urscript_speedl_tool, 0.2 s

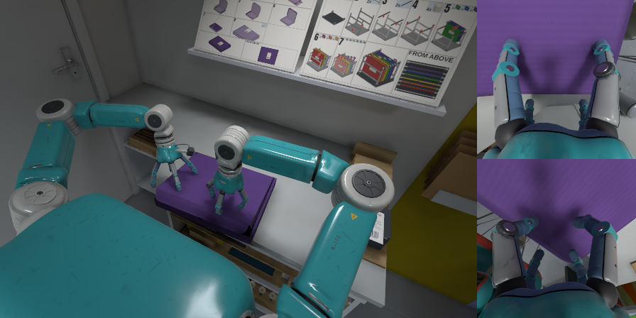R -4 564 443, -4 100 0, 91 4 -40, 70, tips 0 -43 123, 41 0 123, 0 40 123, -41 0 123. L -183 604 564, 16 95 -26, 38 -30 -87, 126, tips 0 72 124, 73 0 124, 0 -72 124, -73 0 123. Base. Camera 678, 4 67 74, 100 -6 0

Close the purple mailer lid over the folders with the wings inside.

speedl(in_tool([-0.050, -0.074, -0.004, -0.17, 0.22, -0.86]), a=5) # right
rq_move(155) # right
set_thumb([0.000, 0.047, -0.010]) # right
set_index([-0.109, 0.000, -0.030]) # right
set_middle([0.000, -0.108, -0.030]) # right
set_ring([0.108, 0.000, -0.030]) # right
speedl(in_tool([0.000, 0.000, 0.000, 0.00, 0.00, 0.00]), a=5) # left
rq_move(0) # left
set_thumb([0.000, 0.002, -0.006]) # left
set_index([0.000, 0.000, 0.000]) # left
set_middle([0.000, 0.000, 0.000]) # left
set_ring([0.000, 0.000, 0.000]) # left
set_base([0.000, 0.000, 0.00])
